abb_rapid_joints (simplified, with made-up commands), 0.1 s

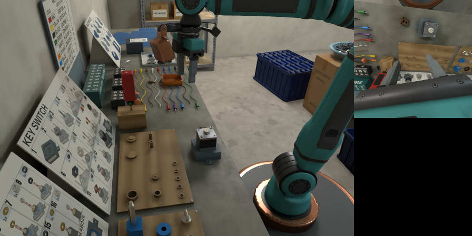R joints 27 -17 105 3 89 -30, 449 -181 253, 7 2 -100, -6 100 2, 62. Camera 791 529 596, -34 -77 -54, -91 41 -1
MoveAbsJ [26.5,-17.0,105.1,2.8,89.0,-29.8], v10, fine, tool0;
g_MoveTo 62.5;

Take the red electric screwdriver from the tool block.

MoveAbsJ [30.3,-12.1,101.2,3.4,84.4,-28.2], v300, fine, tool0;
